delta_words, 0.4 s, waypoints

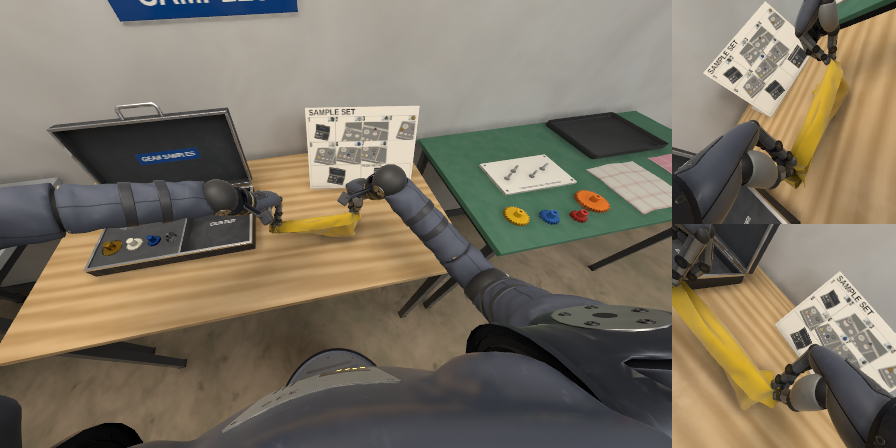R 58 539 444, 0 100 -1, -44 1 90, 0, tips 16 39 126, 26 49 125, 9 51 126, -10 43 56, -22 42 51. L -179 539 394, -1 100 -1, -48 -1 -88, 0, tips 13 -40 125, 25 -47 125, 6 -52 125, -10 -43 56, -22 -42 51. Base. Head -13 54. Camera 681, 0 81 58, 100 0 0

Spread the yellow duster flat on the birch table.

R right 15 down 69 near 74 tipnear 5 tipright 3t502527489i494489496m497489494r500500500l500500500 L right 15 down 69 near 74 tipnear 5 tipleft 3t505476490i495509496m500510495r500500499l501501501 B500500500
